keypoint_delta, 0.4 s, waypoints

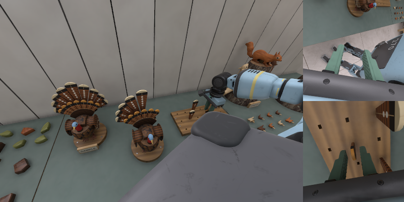R 345 509 491, 0 100 0, -27 0 96, 26. L -355 171 -60, 54 71 45, 84 -48 -24, 37. Base. Head -40 42. Camera 581, 0 66 75, 100 0 0

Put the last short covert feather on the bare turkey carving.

R500500500492500524506500475 L500500500 B500500500
